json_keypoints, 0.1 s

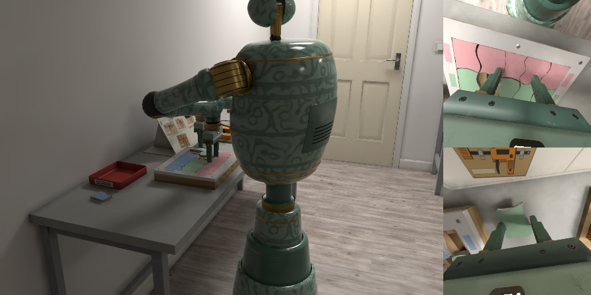R 554 -151 40, 1 -1 -100, 43 -90 1, 53. L 319 25 81, 2 0 -100, -37 93 0, 62. Base. Camera -836 1225 708, 64 -69 -33, -74 -67 -1
{"right": {"points": [553.0, -150.0, 159.9, 538.7, -118.1, 39.4, 570.0, -184.1, 40.4]}, "left": {"points": [317.0, 24.6, 201.5, 303.8, 63.1, 81.4, 333.9, -13.1, 81.6]}, "base": [0.0, 0.0, 0.000]}

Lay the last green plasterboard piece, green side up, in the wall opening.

{"right": {"points": [545.3, -142.3, 189.4, 532.7, -114.8, 68.9, 560.0, -172.4, 69.8]}, "left": {"points": [331.4, 63.3, 216.0, 311.0, 98.6, 96.0, 355.1, 29.5, 96.1]}, "base": [0.0, -0.1, 0.000]}
